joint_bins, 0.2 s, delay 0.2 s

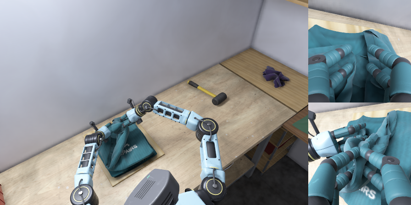R joints 97 44 -90 75 -69 54 -71, 659 -158 1067, 44 55 -71, 25 -83 -49, 0, tips 19 -4 131, 19 5 132, -19 9 130, -19 -8 130. L joints 84 -6 -89 28 -84 34 -62, 739 -86 982, 59 -53 -61, -20 -83 53, 23, tips 18 19 131, 19 -19 131, -19 -20 131, -19 20 131. Torso joints 681. Base. Camera -151 128 2049, 61 -37 -71, -56 -83 -5

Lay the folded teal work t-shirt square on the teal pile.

128 128 128 128 128 128 128 0 128 128 128 128 128 128 128 128 128 128 128 128 134 133 123 138 123 132 141 67 128 130 128 128 126 128 128 126 128 128 129 128 128 128 128 128
